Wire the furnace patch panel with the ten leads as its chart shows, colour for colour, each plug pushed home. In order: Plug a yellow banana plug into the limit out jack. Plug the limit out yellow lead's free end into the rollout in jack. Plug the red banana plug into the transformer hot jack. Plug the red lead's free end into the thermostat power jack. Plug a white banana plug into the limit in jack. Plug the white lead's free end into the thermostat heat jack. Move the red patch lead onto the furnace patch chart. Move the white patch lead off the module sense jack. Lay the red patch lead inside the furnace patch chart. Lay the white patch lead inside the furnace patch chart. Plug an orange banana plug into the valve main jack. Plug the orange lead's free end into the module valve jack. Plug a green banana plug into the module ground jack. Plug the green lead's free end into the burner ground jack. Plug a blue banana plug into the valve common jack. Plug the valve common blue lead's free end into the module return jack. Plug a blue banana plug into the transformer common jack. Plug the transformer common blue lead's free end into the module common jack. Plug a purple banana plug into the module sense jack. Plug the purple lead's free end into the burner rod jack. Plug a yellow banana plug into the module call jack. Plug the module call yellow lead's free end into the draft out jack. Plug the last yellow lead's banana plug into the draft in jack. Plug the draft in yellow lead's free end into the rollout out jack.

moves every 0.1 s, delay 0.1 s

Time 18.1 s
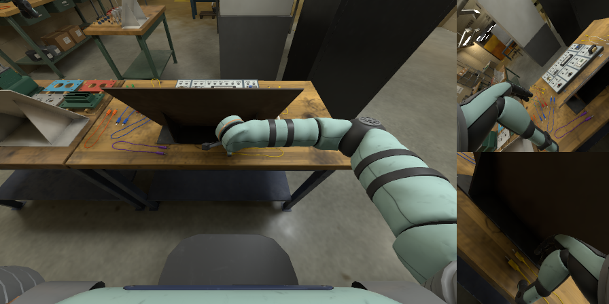C554 R501613340500600500503500600036t512506595i513573595m505537562e575564306 L412517331501600500498500400080t513510603i518411604m503410605e374517262 E500549

R499529509501501500500
R499535511
R500533509
R500527505
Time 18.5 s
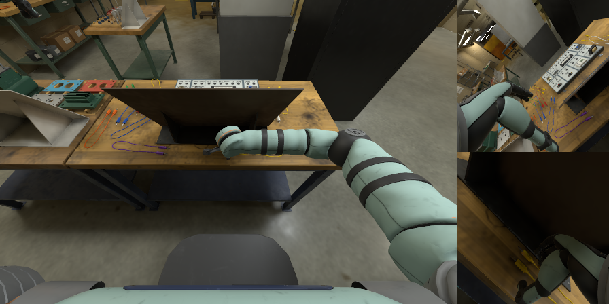C554 R501628345500600500504500600036t512506595i513573595m505537562e573571304 L412517331500600500498500400080t513510603i518411604m503410605e374517262 E500549

R501522502
R501516500501501500500
R501511499
R501508499t500501498i500497497
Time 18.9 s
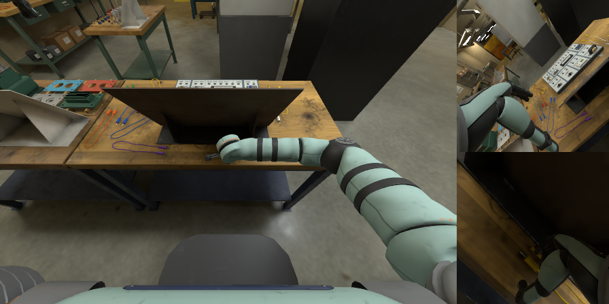C554 R501637346501600500504500600036t512506595i513573595m505537562e571577303 L412516331500600500498500400080t513510603i518411604m503410605e374517262 E500549

R501505499t500503500i500497500
R501502499t501511499i501489498m500500498
R501501499t500504497i500497498m500500501
R501502499i500498497m500500501
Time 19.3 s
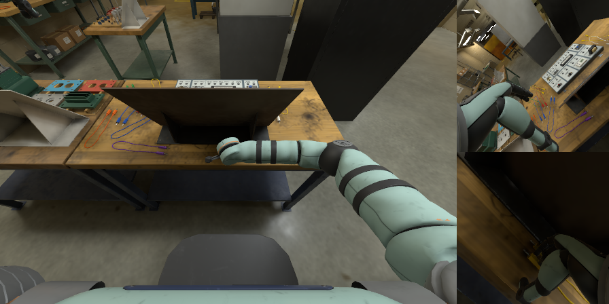C554 R501639346501600501504499600027t513512594i513566594m505537561e570578302 L412517331501600500498500400080t513510603i518411604m503410605e374517262 E500549

R501502499t500499497i500500498m500500501
Rt501502499i501495500
R501501500t501505499i501495500
R501501501i501496501
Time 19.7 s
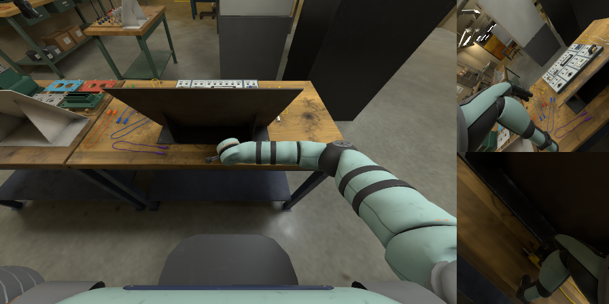C554 R501640346500600501504499600024t513513591i514563591m505537563e570579302 L412517331501600500498500400080t513510603i518411604m503410605e374517262 E500549

R501501502i500497501
Rt500505500i500496500e499496502
R501498500t500502501i500496500
R501498500t500503500
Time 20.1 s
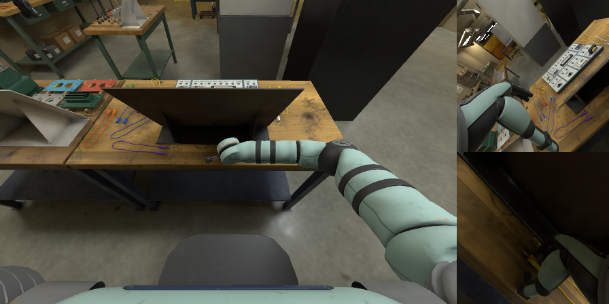C554 R501640347501600501504499600017t514518590i514558592m505537563e570578302 L412517331501600500498500400080t513510603i518411604m503410605e374517261 E500549

R501499500t501503500
R501501500
Rt500504499i501494498m500500499
Rt501510497i502489496m500500497
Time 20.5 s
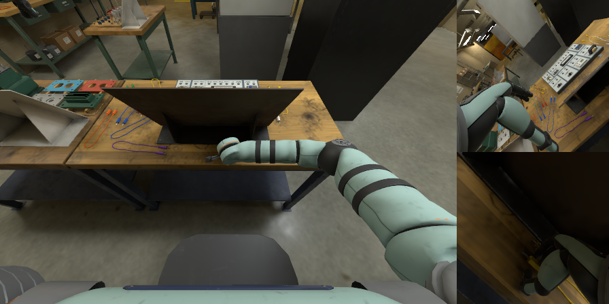C554 R501641347500600501504499600013t514521590i514556591m505537562e569578302 L412516331500600500498500400080t513510603i518411604m503410605e374517262 E500549

Rt501511496i502489495
Rt500498501i499505502m500500501
Ri499509503
Rt499494503i498510504
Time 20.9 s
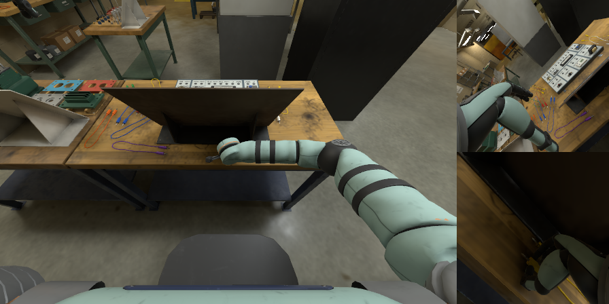C554 R501641347501600500504500600005t514526589i515551590m505537561e569578302 L412517331501600500498500400080t513510603i518411604m503410605e374517262 E500549

R501500499t500495502i499507502
R501502499i499505502
R501503499i499504502
R501503499
Rt500497502
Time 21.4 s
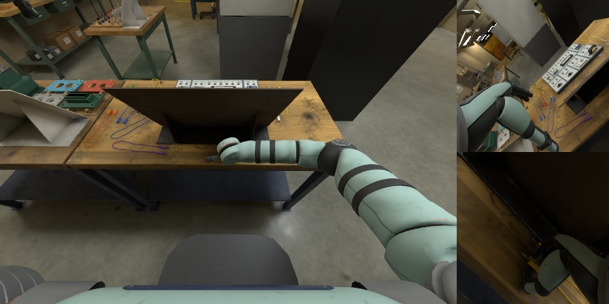C554 R501641348500600501504499600012t514522590i514557591m505537562e569578303 L412517331501600500498500400080t513510603i518411604m503410605e374517262 E500549

hold
hold
R501501499
R501499499t501497502i499503503
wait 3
